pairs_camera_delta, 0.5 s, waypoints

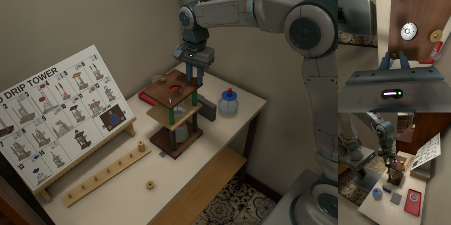R 86 -111 900, 7 71 71, -84 -34 42, 26. Camera 844, -7 -71 -70

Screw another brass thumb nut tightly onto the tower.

position x=+0 y=+1 z=-3 rotation rx=+3.7 ry=+46.2 rz=+45.6 grip=-26
